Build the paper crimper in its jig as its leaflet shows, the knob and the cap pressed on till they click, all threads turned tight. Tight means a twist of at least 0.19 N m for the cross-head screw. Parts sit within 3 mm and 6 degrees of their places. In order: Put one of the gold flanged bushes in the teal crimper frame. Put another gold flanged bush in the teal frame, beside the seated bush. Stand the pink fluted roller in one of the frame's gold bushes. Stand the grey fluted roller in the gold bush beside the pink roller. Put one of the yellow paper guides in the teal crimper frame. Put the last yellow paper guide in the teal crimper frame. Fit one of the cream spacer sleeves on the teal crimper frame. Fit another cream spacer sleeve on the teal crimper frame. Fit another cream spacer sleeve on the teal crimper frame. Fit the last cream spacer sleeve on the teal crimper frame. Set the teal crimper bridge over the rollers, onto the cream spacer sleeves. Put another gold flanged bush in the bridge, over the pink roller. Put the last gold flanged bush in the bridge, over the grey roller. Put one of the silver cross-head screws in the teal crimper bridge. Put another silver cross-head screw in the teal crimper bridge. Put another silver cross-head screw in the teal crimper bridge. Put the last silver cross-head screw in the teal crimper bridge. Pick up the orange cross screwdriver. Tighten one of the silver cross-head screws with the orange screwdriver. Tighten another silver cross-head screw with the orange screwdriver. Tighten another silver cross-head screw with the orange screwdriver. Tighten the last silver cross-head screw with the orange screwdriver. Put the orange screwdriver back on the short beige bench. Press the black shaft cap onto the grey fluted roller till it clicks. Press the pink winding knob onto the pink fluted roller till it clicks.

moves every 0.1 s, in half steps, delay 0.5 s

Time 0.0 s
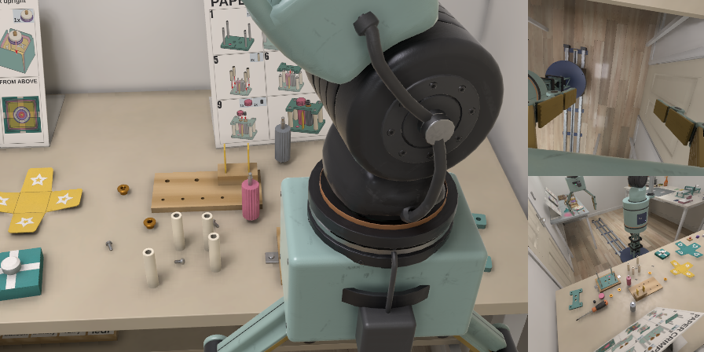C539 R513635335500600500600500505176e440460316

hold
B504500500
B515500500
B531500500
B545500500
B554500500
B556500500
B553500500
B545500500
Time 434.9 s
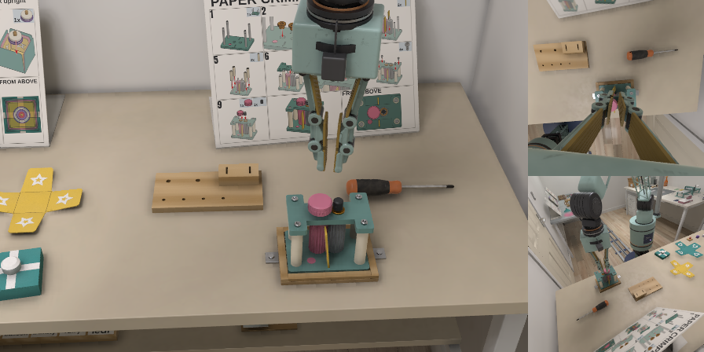C539 R519674475501600500600499494013e445529408

R509506501
R507500500
R504500500
R504500500
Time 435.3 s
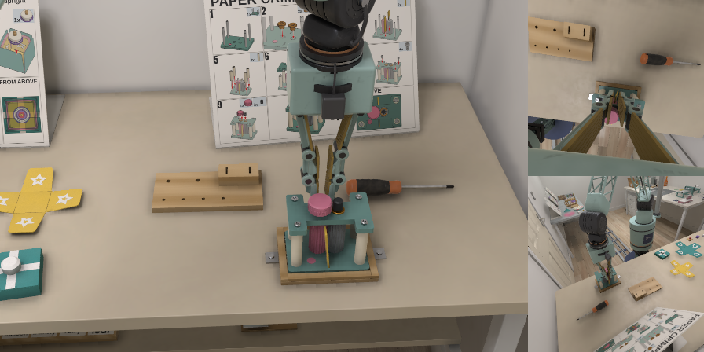C539 R518689475500600500600500505013e449534412

R504498500
R504500500
R503500499
R503500499
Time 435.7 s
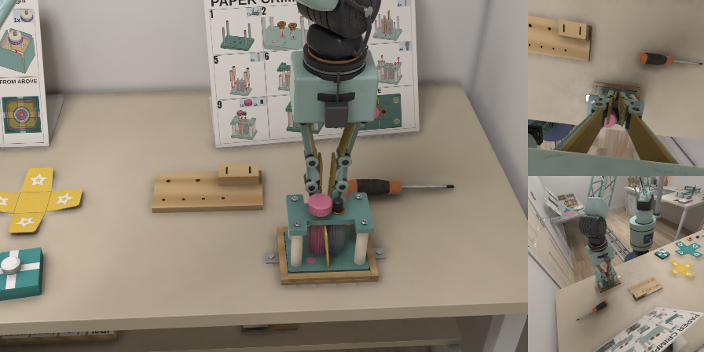C539 R520690475500600500600500505013e450535412

R503500499
R504500500
R504500500
hold
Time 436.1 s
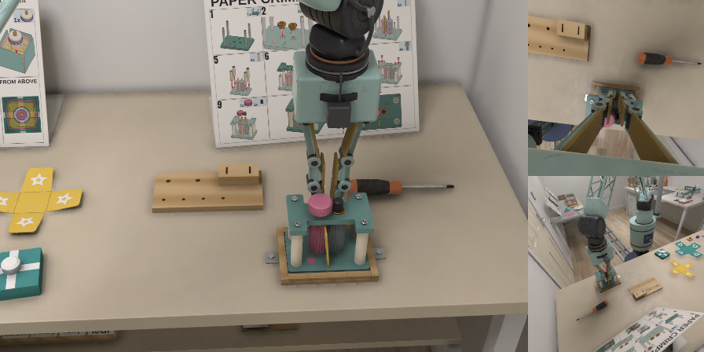C539 R521690475500600500600500505013e450535412

hold
hold
R502498501
R502496501
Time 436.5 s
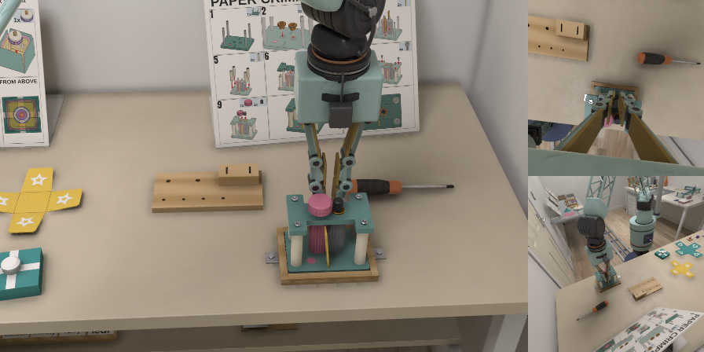C539 R521690475500600500600500505013e451535412

R500494500
R500492500
R500490500
R500488500
R500482500
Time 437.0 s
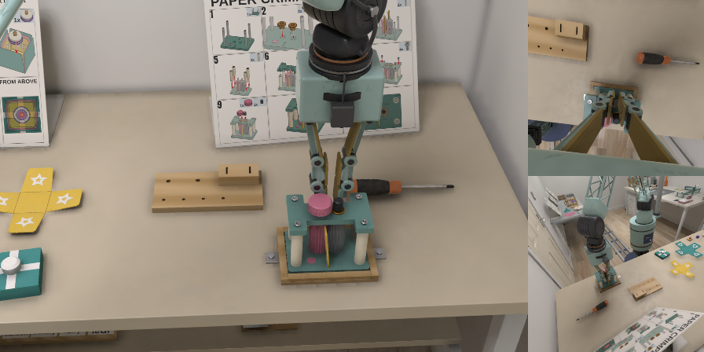C539 R522690475500600500600500505013e451535412

R500476500
R500476500
R500480500
R500488500
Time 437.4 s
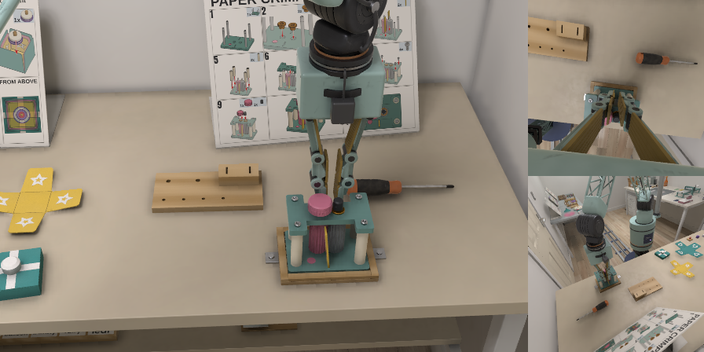C539 R522688475500600500600500504013e450535411

hold
hold
hold
hold
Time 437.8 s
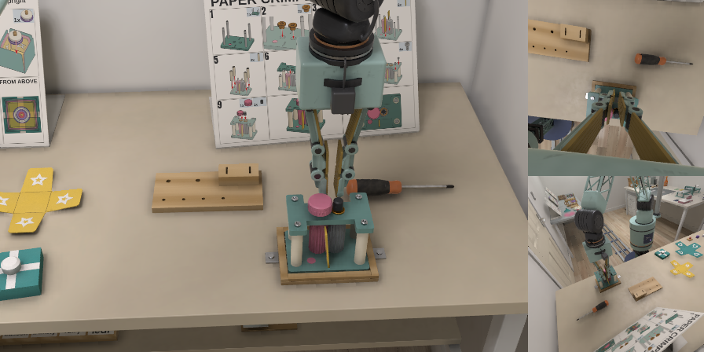C539 R522683475500600500600500504013e449533410

R500482500
R500464496
R498448473
R493452445
R489472414
R487502401
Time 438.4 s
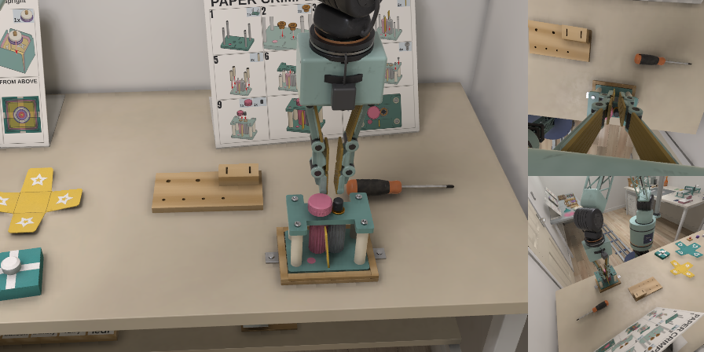C539 R522683475500600500600500504013e448532409

R491546422
R495572457
R500576488
R502560497
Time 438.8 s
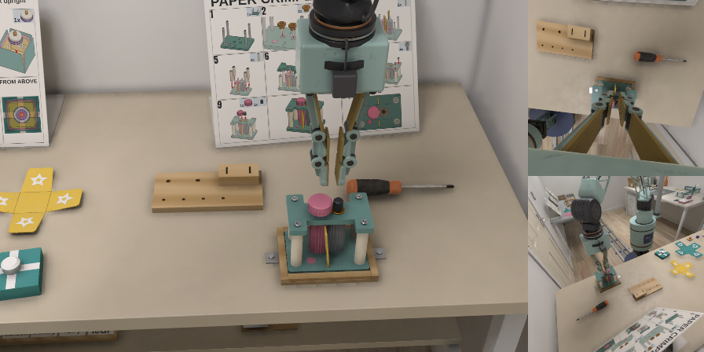C539 R521673468501600500600499504013e444524401

R503536499
R504524500
R507510500
R507502500
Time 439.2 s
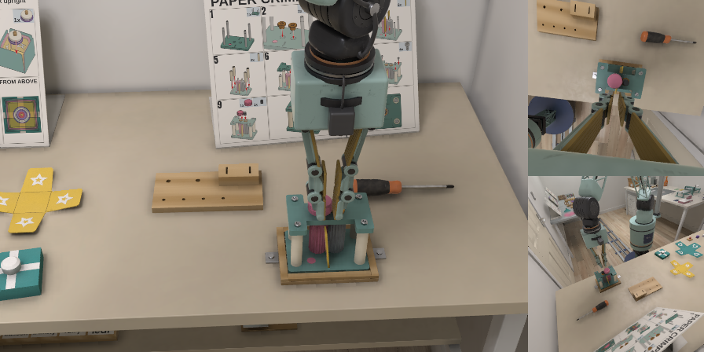C539 R519683455500600501600500504013e447525398

R506500501
R504498500
R504500500
R503500499
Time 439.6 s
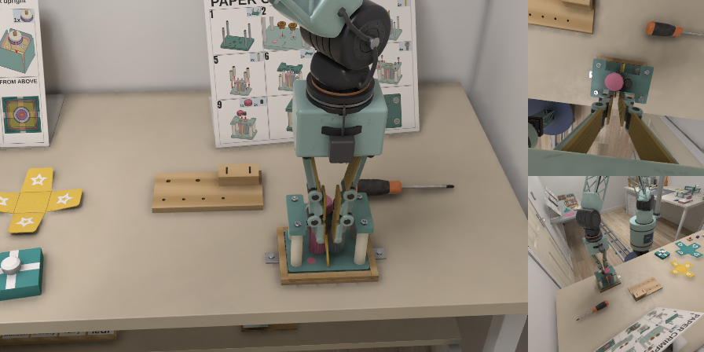C539 R520690454500600500600500505013e450528400

R503500502
R504500500
R504500500
R503500499
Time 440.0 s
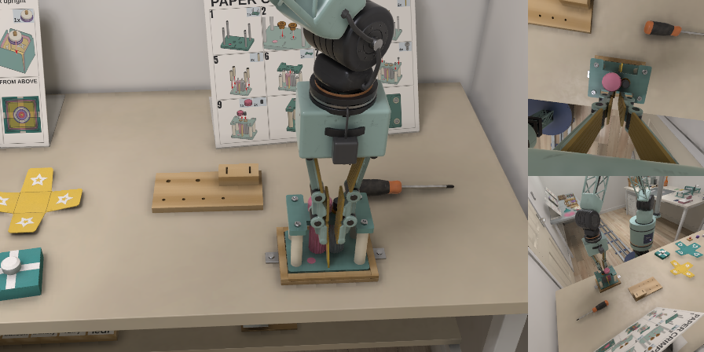C539 R521690454500600500600500505013e451528400

R503500499
R504500500
hold
R502500501
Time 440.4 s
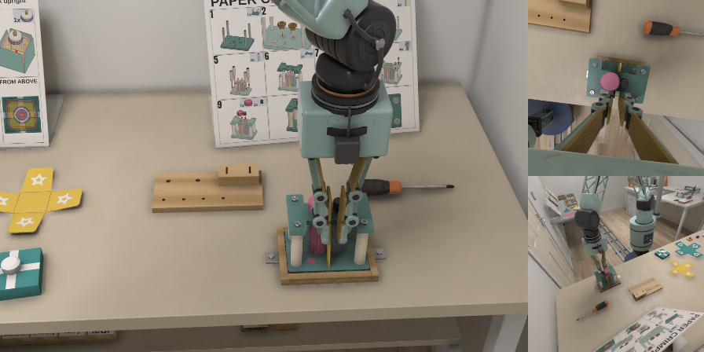C539 R522690455500600500600500504013e451528400

hold
hold
R500498500
R500496500
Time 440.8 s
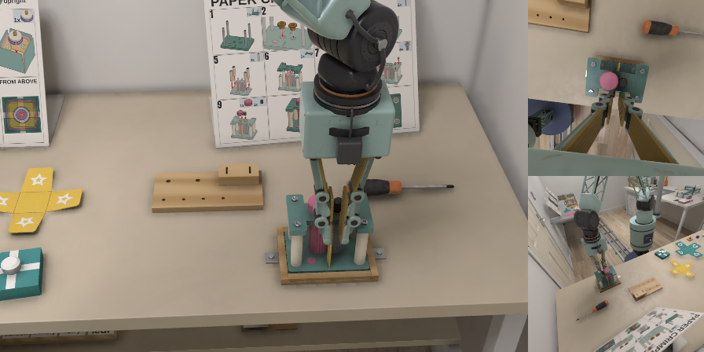C539 R523690455500600500600500504013e451529400

R500492500
R500492500
R500490500
R500490500
R500482500
R500476500
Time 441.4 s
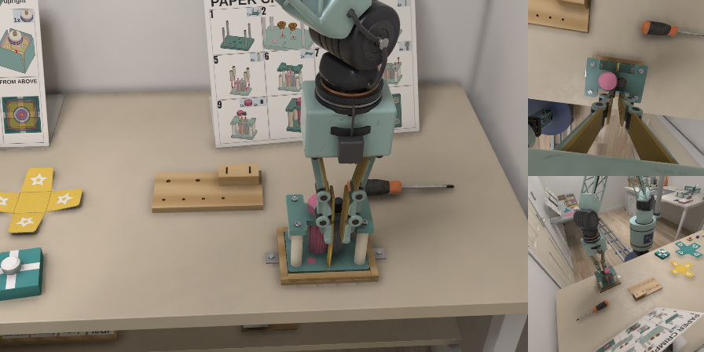C539 R523690455500600500600500505013e451528400

R500474500
R500480500
R500490500
hold
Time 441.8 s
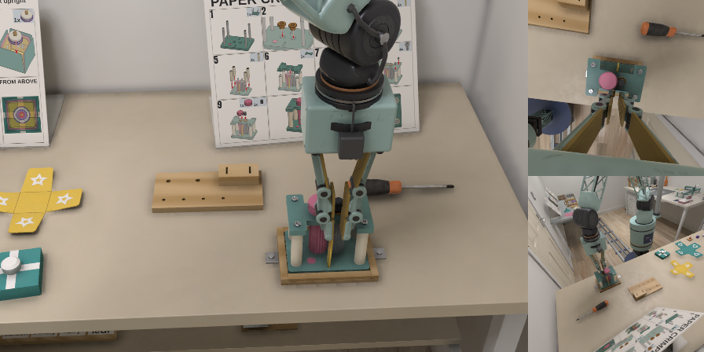C539 R523688455500600500600500505013e450527399

R500500500
hold
R500498500
R500486500
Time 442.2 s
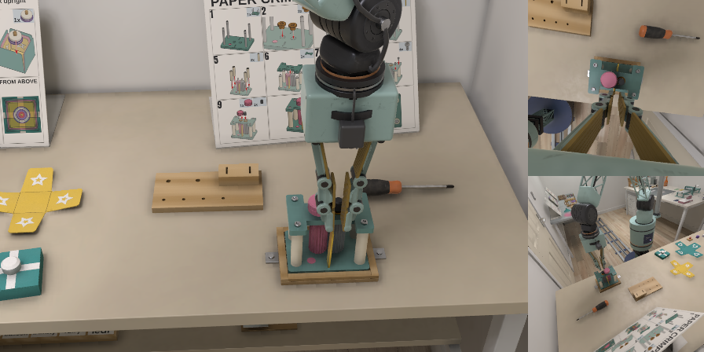C539 R523683455500600500600500504013e449526398

R499470502500500500540
R498450508500500500540
R497440521500500500540
R491434546500500500538
R486436571
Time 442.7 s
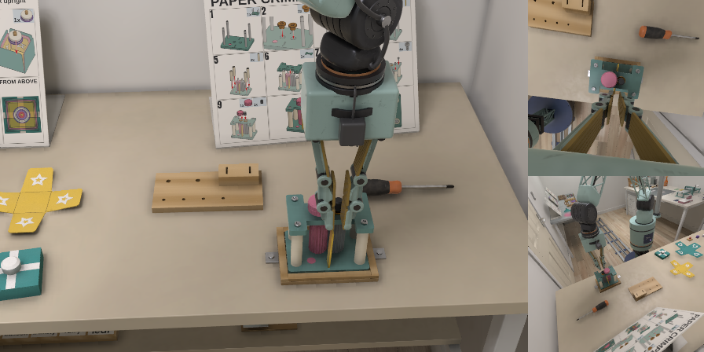C539 R523682455500600500600500504013e448525398

R481440586
R482442589
R485452575
R488466556
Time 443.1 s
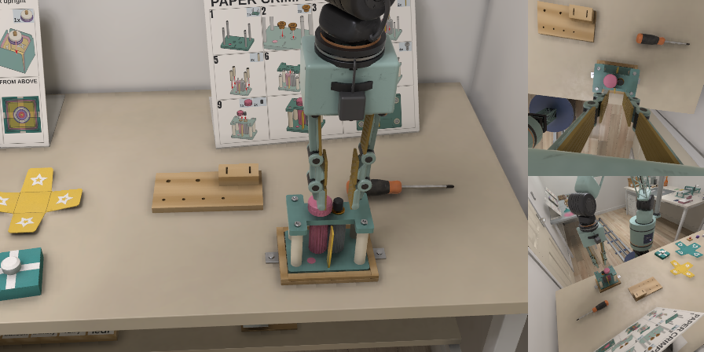C539 R522670459500600501600500504051e444522397

R493484531
hold
hold
hold
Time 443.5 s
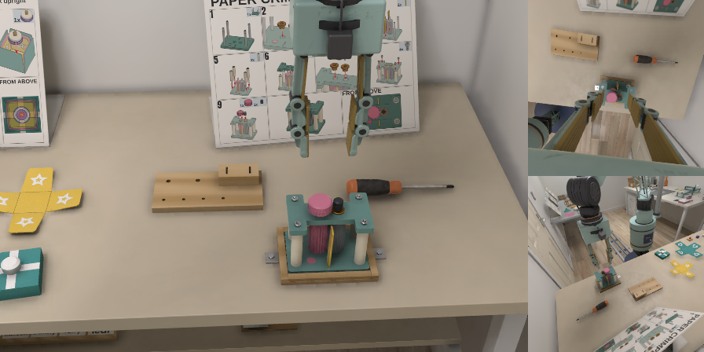C539 R518658476501600500600499504060e440523404

R500500500500500500500
hold
hold
hold
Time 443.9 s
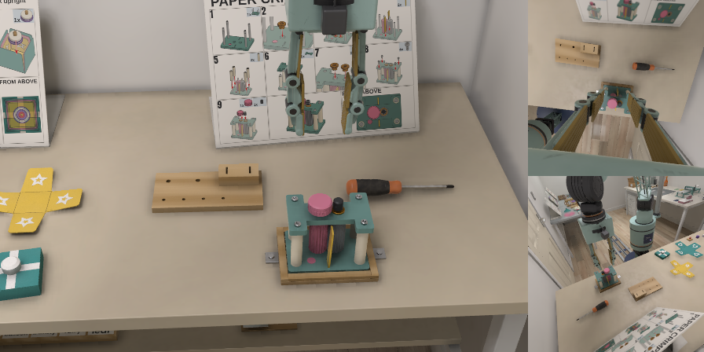C539 R517656479500600500600500504060e439523405

hold
hold
hold
hold
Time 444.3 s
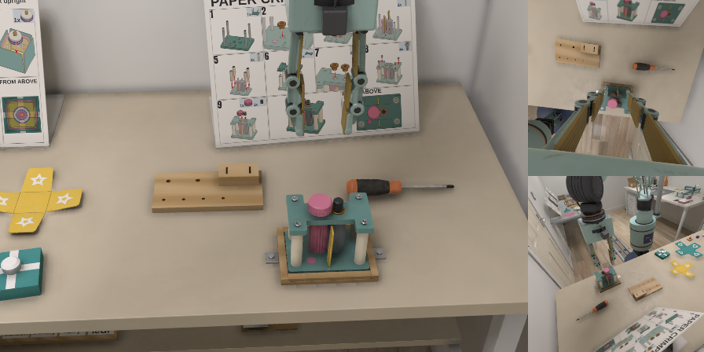C539 R517656479500600500600500504060e439523405

hold
hold
hold
hold
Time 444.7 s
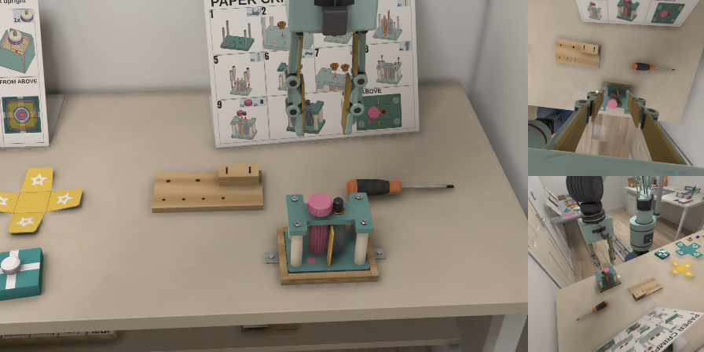C539 R517656479500600500600500504060e439523405

hold
hold
hold
hold
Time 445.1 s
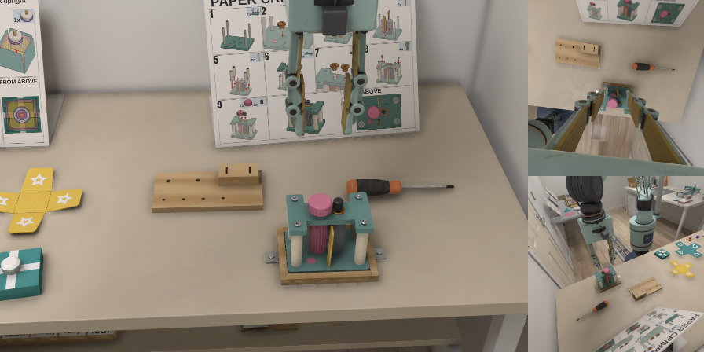C539 R517656479500600500600500504060e439523405

done
